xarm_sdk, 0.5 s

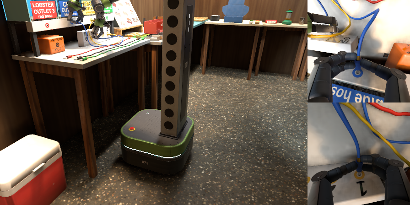R 487 -12 841, 23 15 -96, -10 99 13, 5, tips 0 -10 125, 12 11 131, -12 13 131. L 531 127 954, 17 -22 -96, 8 98 -21, 6, tips 0 11 125, 12 -11 131, -12 -13 131. Base. Camera -530 1355 1108, 35 -84 -42, -92 -39 1
right.set_servo_cartesian([487.0, -11.8, 841.3, 172.3, 14.0, -176.2])
right.set_gripper_position(36)
right.move_thumb(0.0, -10.5, 125.4)
right.move_index(11.5, 11.4, 130.8)
right.move_middle(-11.5, 12.7, 131.4)
left.set_servo_cartesian([531.0, 127.1, 953.6, -167.9, 10.8, 177.7])
left.set_gripper_position(40)
left.move_thumb(0.0, 10.8, 125.5)
left.move_index(11.5, -11.2, 130.6)
left.move_middle(-11.5, -13.1, 130.6)
base.move(0.0, 0.0, 0.0)

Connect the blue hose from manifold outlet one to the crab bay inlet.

right.set_servo_cartesian([528.3, -11.1, 843.0, 172.1, 14.3, -176.3])
right.set_gripper_position(0)
right.move_thumb(0.0, 1.5, 118.5)
right.move_index(11.5, -1.6, 122.8)
right.move_middle(-11.5, -1.3, 122.3)
left.set_servo_cartesian([570.9, 127.5, 954.9, -167.8, 11.2, 177.8])
left.set_gripper_position(0)
left.move_thumb(0.0, -8.3, 111.5)
left.move_index(11.5, 7.8, 117.6)
left.move_middle(-11.5, 6.9, 117.7)
base.move(-1.0, 0.0, 0.0)
